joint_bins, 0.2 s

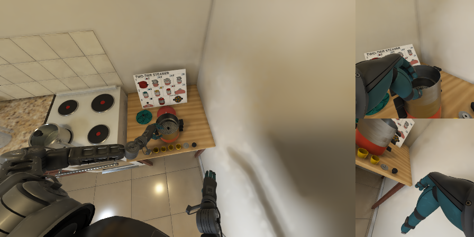R joints -44 15 -27 129 -38 -47 29, 267 -132 978, 16 -15 -98, 97 20 13, 96, tips 15 -12 123, 21 106 124, 4 106 125, -13 107 122. L joints -10 63 -44 120 -45 -41 130, 416 239 1017, 45 -37 -81, -88 -31 -35, 33, tips 15 -23 124, 21 -70 125, 4 -70 125, -12 -70 122. Torso joints 676. Base. Head 25 63. Camera 217 27 1740, 41 19 -89, 43 -90 0

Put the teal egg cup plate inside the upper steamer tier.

128 128 128 128 128 128 128 255 128 128 128 128 128 128 128 128 128 128 128 128 124 144 138 130 149 123 145 88 128 128 128 128 128 128 128 128 128 128 128 128 128 128 128 128 128 128
